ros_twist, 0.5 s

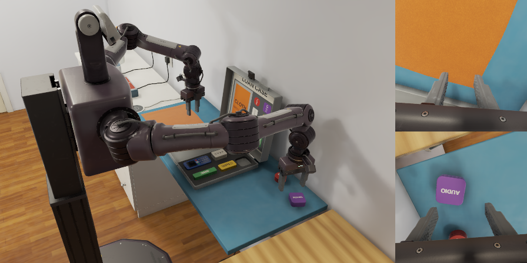R 614 -307 886, 0 0 -100, -99 16 0, 74. L 506 304 895, 0 0 -100, 96 27 0, 40. Base. Camera -62 -966 1700, 35 75 -55, 91 -42 0

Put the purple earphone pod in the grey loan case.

right_twist: {linear: {x: 0.024, y: -0.044, z: -0.030}, angular: {x: 0.00, y: 0.00, z: -0.41}}
right_gripper: {position: 0.074}
left_twist: {linear: {x: 0.000, y: 0.000, z: 0.000}, angular: {x: 0.00, y: 0.00, z: 0.00}}
left_gripper: {position: 0.040}
cmd_vel: {linear: {x: 0.000, y: 0.000}, angular: {z: 0.000}}
